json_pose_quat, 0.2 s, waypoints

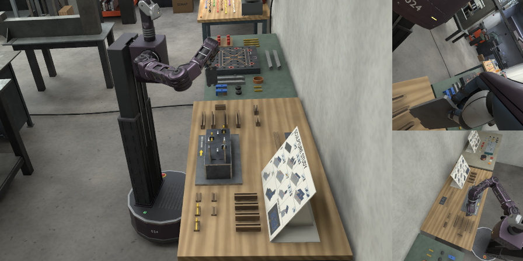R 369 -9 360, 18 19 -96, -60 80 5, 0, tips 13 32 104, 20 45 106, 5 45 105, -8 33 51, -17 32 45. Base. Camera 825 -1854 1246, -24 79 -56, 97 24 -7
{"arm": {"position": [0.369, -0.009, 0.360], "rotation": [0.119, -0.308, 0.942, 0.064], "gripper": 0.000, "thumb": [0.013, 0.032, 0.104], "index": [0.020, 0.045, 0.106], "middle": [0.005, 0.045, 0.105], "ring": [-0.008, 0.033, 0.051], "little": [-0.017, 0.032, 0.045]}, "base": [0.000, 0.000, 0.000]}

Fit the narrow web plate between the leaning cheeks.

{"arm": {"position": [0.368, -0.049, 0.378], "rotation": [0.111, -0.357, 0.925, 0.073], "thumb": [0.020, 0.074, 0.074], "index": [0.014, 0.022, 0.093], "middle": [0.004, 0.025, 0.091], "ring": [-0.008, 0.034, 0.051], "little": [-0.016, 0.032, 0.045]}}
